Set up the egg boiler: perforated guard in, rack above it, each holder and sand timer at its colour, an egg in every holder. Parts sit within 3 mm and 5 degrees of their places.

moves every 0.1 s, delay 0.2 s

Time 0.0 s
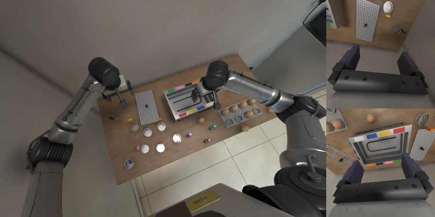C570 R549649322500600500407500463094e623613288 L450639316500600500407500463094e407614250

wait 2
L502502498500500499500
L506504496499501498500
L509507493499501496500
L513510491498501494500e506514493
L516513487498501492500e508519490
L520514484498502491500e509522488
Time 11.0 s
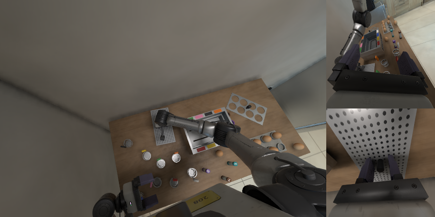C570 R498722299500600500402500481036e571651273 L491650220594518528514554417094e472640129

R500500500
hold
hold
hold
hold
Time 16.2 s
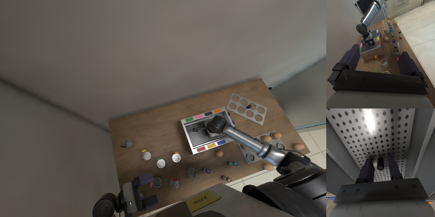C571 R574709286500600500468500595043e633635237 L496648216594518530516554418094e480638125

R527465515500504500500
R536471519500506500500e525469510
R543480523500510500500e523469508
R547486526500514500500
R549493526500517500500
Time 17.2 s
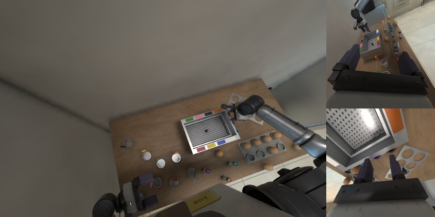C570 R611692310500600500509500600043e644615242 L491650220594518528514554417094e472640129

R549508526500517500500e496502512
R549509527500517500500e493505515
R549512526500516499500
R547516525500514499500
R543521523501510500500
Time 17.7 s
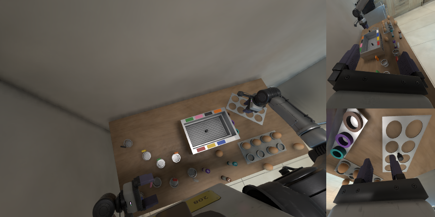C570 R636697323500600499538501592043e641618249 L491650220594518528514554417094e472640129

R537526521501506499500
R524528514
R512525507500500499500
R504516502
hold
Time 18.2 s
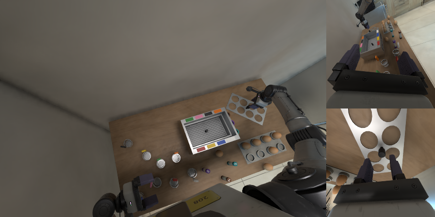C570 R652709332500600500548500588043e631625263 L491650220594518528514554417094e472640129

hold
hold
R500512500
R500524499
R499528499
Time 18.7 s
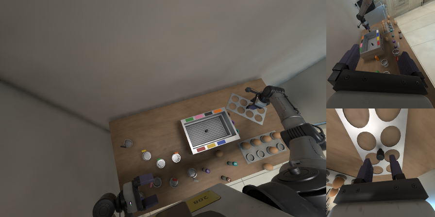C570 R653712332500600500548500588043e628627265 L491650220594518528514554417094e472640129

R499524500
R500513501
hold
R501500499
R501501499500500500460
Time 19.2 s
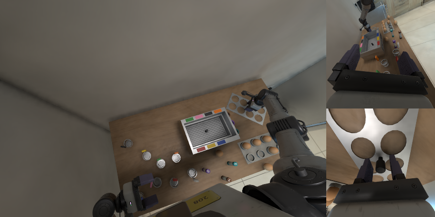C571 R655720332500600500546500589043e624628272 L496649217594518530516554418094e480638125

R500500500500500500460
R499500501500500500460
hold
R500500500500500500460
hold
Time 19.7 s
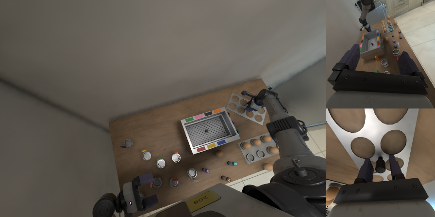C570 R653722332500600500548500588032e620630272 L491650220594518528514554417094e472640129

hold
hold
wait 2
R500491500
R500479500
R499465499
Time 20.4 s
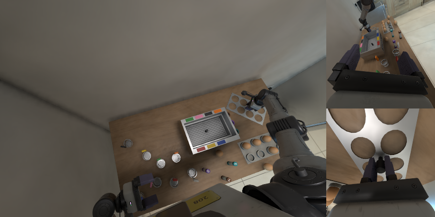C570 R652722332500600500548500588021e621630271 L491650220594518528514554417094e472640129

R496455498
R489450495e537474469
R482450491500499500500e535471472
R475456487500496500500e529472474
R469462484500494501500e523475477
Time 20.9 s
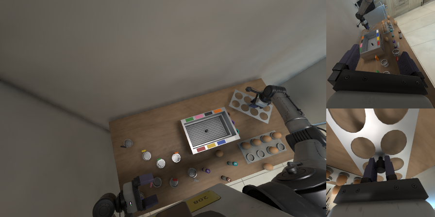C571 R652701330501600500545500589021e643618256 L496649216594518530516554418094e480638125

R463469481500491501500e519478480
R458474478499488501500
R454480476499485501500
R452486475500484501500
R451493474500483500500
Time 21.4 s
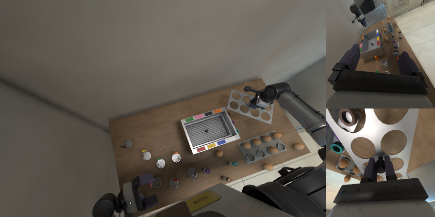C570 R631685320501600500533500594021e647609245 L491650220594518528514554417094e472640129

R450496474500483500500e501499495
R450499474500483501500e499501499
R451500474500483501500e497505501
R451502474500483501500e495510502
R451502474500484500500e492515503
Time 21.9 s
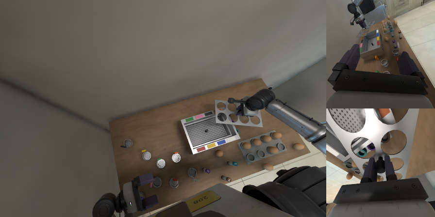C571 R609681306500600500501500600021e652608243 L496648217594518530516554418094e480638125

R451503474500484500500e488519503
R451504475500485501500e485523502
R454506476500489501500e483526501
R460507479499493500500
R471508484499496500500
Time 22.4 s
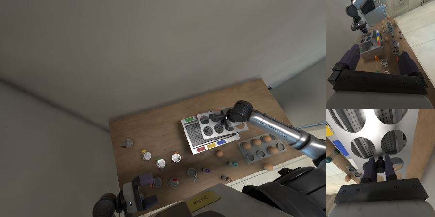C570 R581685294500600501476500597021e641620244 L491650220594518528514554417094e472640129

R481508490
R491505495
hold
hold
hold
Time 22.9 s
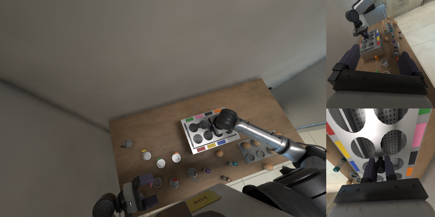C571 R573687286500600500469500595021e640626243 L496648216594518530516554418094e480638125

hold
hold
R501500500
hold
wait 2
R501504500
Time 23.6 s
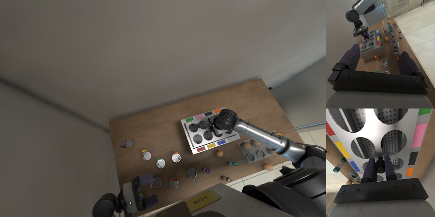C570 R569689288500600500471500596021e636627242 L491650220594518528514554417094e472640129

R501511500501500500500
R500518499
R499520499
R500521500
R501519501
R500514500
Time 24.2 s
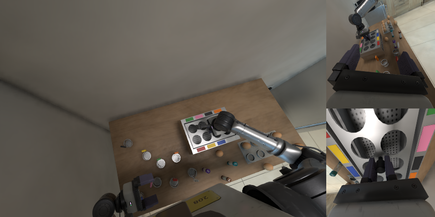C570 R569696287500600501471500596021e633631240 L491650220594518528514554417094e472640129

R500510500500500500512
hold
R500501501
hold
hold
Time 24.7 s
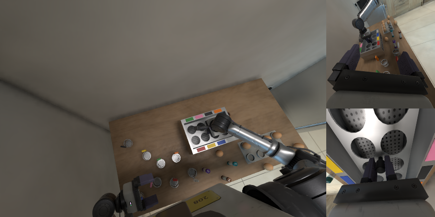C571 R573701286500600500469500595028e636631239 L496648216594518530516554418094e480638125

hold
R500490500
R499480499500500500497
R494477499
R486480497500498500500
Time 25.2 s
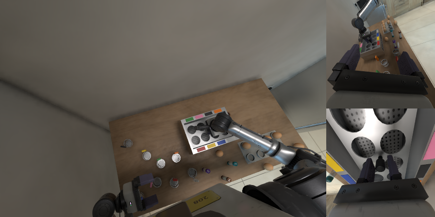C571 R573697286500600501469499595033e638630240 L496648216594518530516554418094e480638125

R472484494500495500500e488510509
R460488492500490500500e479518513
R451491491500482500500
R447493490500474500500
R446495489500467500500
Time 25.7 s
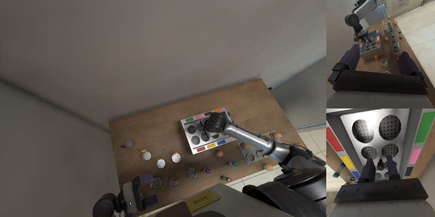C570 R554691284500600501457499590030e625638245 L491650220594518528514554417094e472640129

R446497489499462500500
R446498490499460500500
R446499490500459500500
R446499489500459501500e457510530
R447500489499459500500
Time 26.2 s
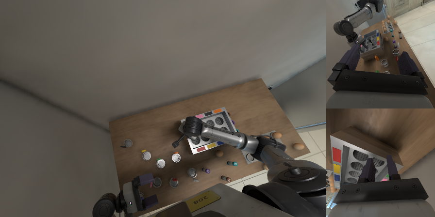C570 R526689279500600501410500544030e605648258 L491650220594518528514554417094e472640129

R447500490499459500500
R446500490500459500500
R446500489500459500500
R446500489500459500500
R446500489499459501500
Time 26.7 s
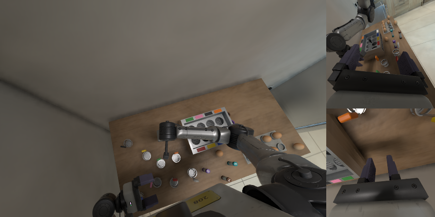C570 R498689273500600501404501472030e579650272 L491650220594518528514554417094e472640129

R446500489499459501500e446489520
R447500490500459500500
R446499490500460500500
R446500489500462500500
R447500489500466500500
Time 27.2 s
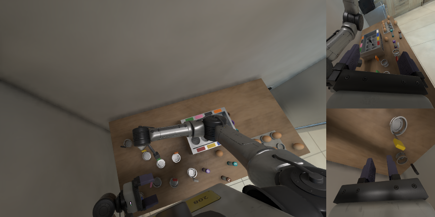C570 R470689268500600500448500415030e551645281 L491650220594518528514554417094e472640129

R449500490500474500500
R452499490499482501500
R461499491499490501500
R472499494500496500500
R486500498
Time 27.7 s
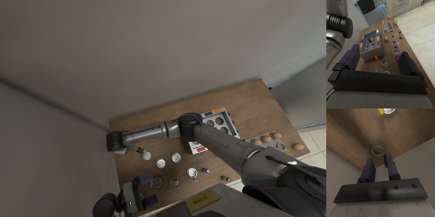C571 R449688258500600500490500401030e529637275 L496649216594518530516554418094e480638125

R495500499
R500500500500500501500
hold
R500502501
R500508500
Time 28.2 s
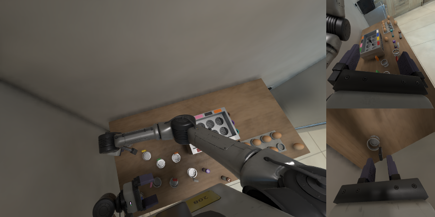C570 R441689262500600500488500401030e521637276 L491650220594518528514554417094e472640129

R500516499
R500522499
R500524500
R500520500
R500515500
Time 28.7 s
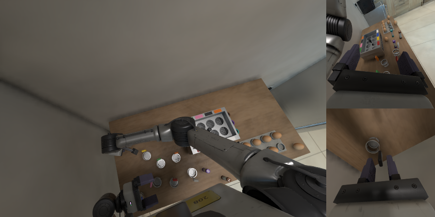C570 R441698262500600500488500401030e521638273 L491650220594518528514554417094e472640129

R500508500
R500503500
hold
R500499500500500500470
hold
hold
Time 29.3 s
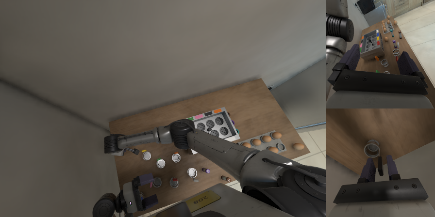C570 R441702262500600500488500401030e521639272 L491650220594518528514554417094e472640129

hold
hold
hold
hold
hold
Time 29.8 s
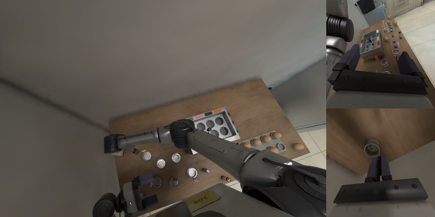C570 R441701262500600500488500401008e521639272 L491650220594518528514554417094e472640129

R502490501e503497508
R507480502
R519472507500502500500
R531469510500505500500
R541470514500511500500
R547473515500517500500
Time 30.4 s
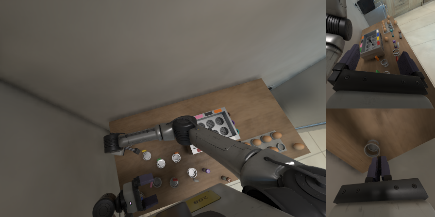C571 R450691259499600500489500401008e533637277 L496649216594518530516554418094e480638125

R551476516500525499500
R552479517500532499500
R552482517499537499500e551509502
R553483517499539500500
R554484518500539500500e552504499
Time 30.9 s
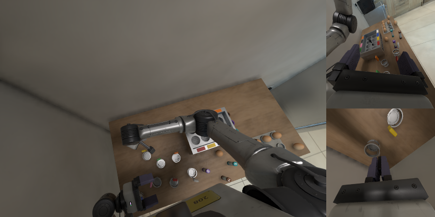C570 R470679272499600500448500415008e554643284 L491650220594518528514554417094e472640129

R554485518500540499500e553492510
R554486518500540499500e553482517
R554485519500540499500e554479514
R554486517500540500500e554485501
R553486516500540500500e554487493
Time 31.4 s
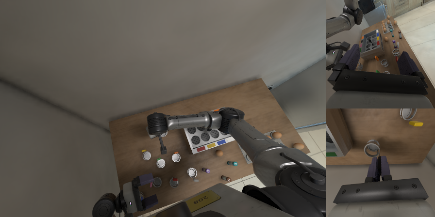C571 R502670278499600500406500467008e585637287 L496648217594518530516554418094e480638125

R553486517500540500500e554480496
R554486518500540499500e554476495
R554487519500540499500e553476489
R554489517499540500500
R554491517500540500500
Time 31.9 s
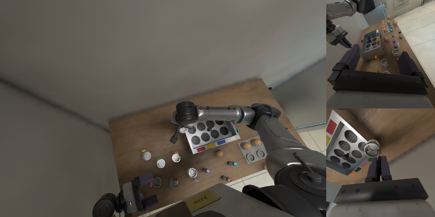C571 R530662287500600501407500537008e613627284 L496648217594518530516554418094e480638125

R555494518500540500500
R554498518500536500500
R554503518500530500500
R549510516500521499500
R544518514500513499500
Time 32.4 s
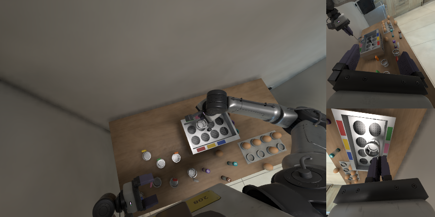C570 R554661299500600500454500589008e635611274 L491650220594518528514554417094e472640129

R532527510500507500500
R522533507
R511531504
R504525501
R501514500
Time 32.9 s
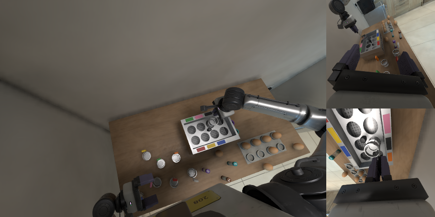C570 R572673305500600499470501596008e642604268 L491650220594518528514554417094e472640129

hold
hold
hold
hold
hold
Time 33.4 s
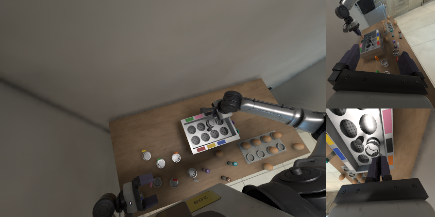C570 R573678305500600500470500595008e641606268 L491650220594518528514554417094e472640129

R499499500
hold
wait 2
R500509500
R500517499501499500500
R500521498
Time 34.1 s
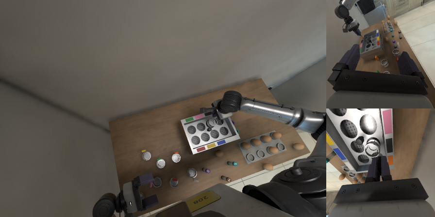C570 R573679305500600500470500595008e641607268 L491650220594518528514554417094e472640129

R500520499
R500516501
R500512500
R500509500
R500508500500500500513
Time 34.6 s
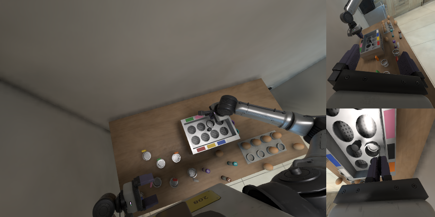C570 R572688304500600501469499595008e639612266 L491650220594518528514554417094e472640129

hold
R500501500
hold
hold
R500500500
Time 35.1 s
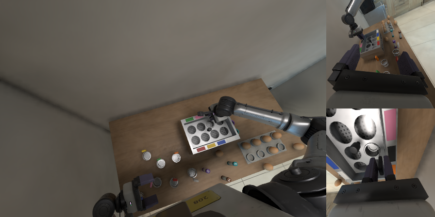C570 R572690304500600501469499595021e638613266 L491650220594518528514554417094e472640129

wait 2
R500489500
R499479500
R495474500
R489478499
R476483497
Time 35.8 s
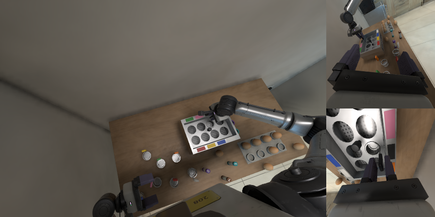C571 R576683303500600501467499594021e644609267 L497649217594518530516554418094e480638125

R464489496
R453495494
R448500493
R447504493
R447506494
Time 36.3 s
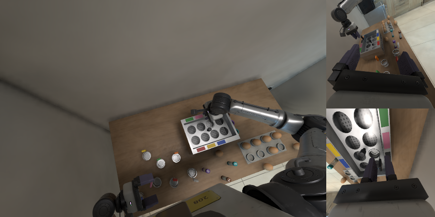C570 R556678302500600501469499595021e628623270 L491650220594518528514554417094e472640129

R447507494
R447508494
R448508493e452524509
R448508493
R450508494
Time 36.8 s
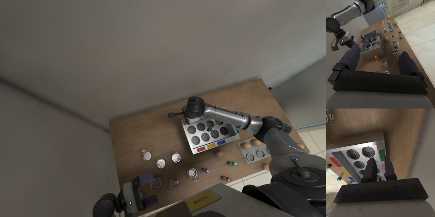C570 R528682299500600500469500595021e603640275 L491650220594518528514554417094e472640129

R454507494
R463506496
R473504497
R486502499
R495501499
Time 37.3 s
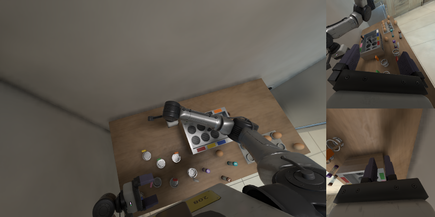C571 R509684293500600500467500594021e587646275 L496648216594518530516554418094e480638125

hold
hold
B499500500
B493501500
R500500500499500500500 B481502500
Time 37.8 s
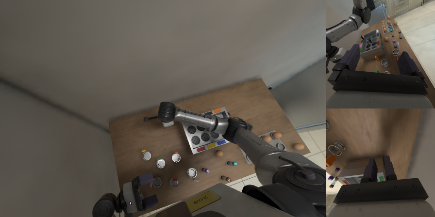C570 R503685296500600501469499595021e582648276 L491650220594518528514554417094e472640129

B467502500
B454503500
R502501497 B445504500
B438504500
B435504501
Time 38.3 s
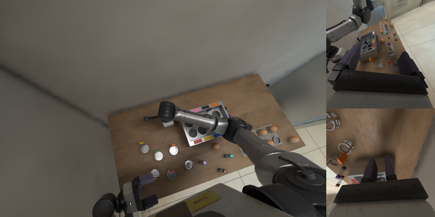C570 R508683291500600500468500595021e587645271 L497647214594518529515554417094e479637123

B435505501
B438505500
B444504500
B453503500
B465502500
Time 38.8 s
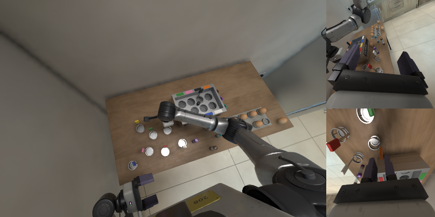C570 R510682287500600500468500595021e589644268 L499646211594518529515554417094e481636120

R499499502 B478502500
hold
hold
hold
hold
